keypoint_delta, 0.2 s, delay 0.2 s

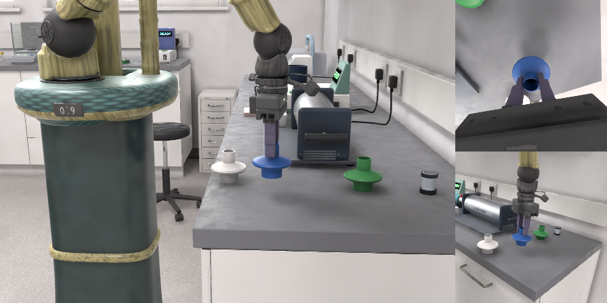R 91 279 1071, 1 100 1, -24 1 -97, 28. Camera 1258, 0 26 97, 100 1 0

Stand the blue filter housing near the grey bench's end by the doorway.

R519500486498499492501499507
